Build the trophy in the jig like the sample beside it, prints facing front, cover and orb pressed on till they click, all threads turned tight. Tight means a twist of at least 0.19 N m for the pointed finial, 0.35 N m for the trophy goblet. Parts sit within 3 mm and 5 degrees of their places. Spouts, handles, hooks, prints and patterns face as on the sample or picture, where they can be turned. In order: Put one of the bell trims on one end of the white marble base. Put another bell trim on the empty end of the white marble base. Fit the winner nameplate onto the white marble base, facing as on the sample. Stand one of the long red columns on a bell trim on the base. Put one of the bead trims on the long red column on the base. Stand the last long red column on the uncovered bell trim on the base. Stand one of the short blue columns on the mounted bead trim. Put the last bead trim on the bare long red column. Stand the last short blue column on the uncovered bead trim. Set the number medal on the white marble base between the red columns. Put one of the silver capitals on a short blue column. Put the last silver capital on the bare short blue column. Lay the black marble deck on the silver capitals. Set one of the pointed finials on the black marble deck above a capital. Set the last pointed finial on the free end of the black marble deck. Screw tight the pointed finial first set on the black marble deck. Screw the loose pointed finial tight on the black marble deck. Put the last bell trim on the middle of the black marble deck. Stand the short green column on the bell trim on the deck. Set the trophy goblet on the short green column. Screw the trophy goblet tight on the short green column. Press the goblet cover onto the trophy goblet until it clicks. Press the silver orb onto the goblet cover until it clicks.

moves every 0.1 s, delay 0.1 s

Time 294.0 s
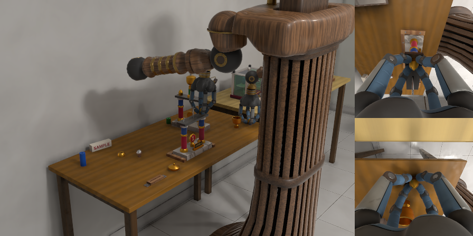C521 R609745876500600500508500400024t500479679i522500679m500522679r478500679e695621848 L531695790494600492599507508023t500520679i521500679m500478679r478500679e455623728

L500499499498543497500e499488503
L500499499497546496500i492501496m501510495
L500499499497547496500e499487503
L500498499497547496500
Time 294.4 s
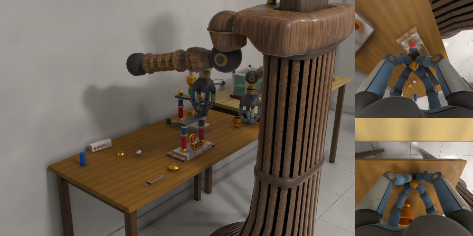C521 R609745876500600500508500400024t500479679i522500679m500522679r478500679e695621848 L531696790494600492584501446022t500520679i520500678m499479678r478500678e455618729

L500498499497547497500e500488504
L500498499497547497500
L500498499497547496500m502508496e500489503
L500498498497546496500
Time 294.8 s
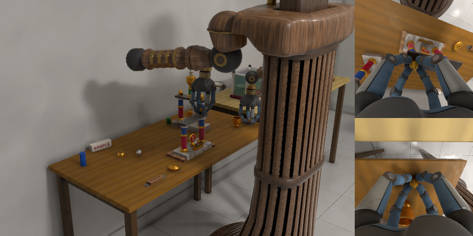C521 R609745876500600500508500400024t500479679i522500679m500522679r478500679e695621848 L531696790493600493527495404022t500521679i520500678m499480678r478501678e455613730

L500498498497546496500e501490503
Ri495500498m500495498 L500498499497547497500
L500498499497547497500e502491504
L500498499496547497500
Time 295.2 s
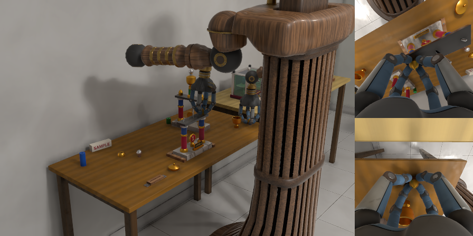C521 R609745876500600500508500400024t500479679i522500679m500522679r478500679e695621848 L530696790494600493457491410022t500521679i521501678m500480677r479501678e454608731

L500498499496547497500m500507497e501490504
L500498498497547497500
L500498498497547497500e501490503
L500498499496547497500
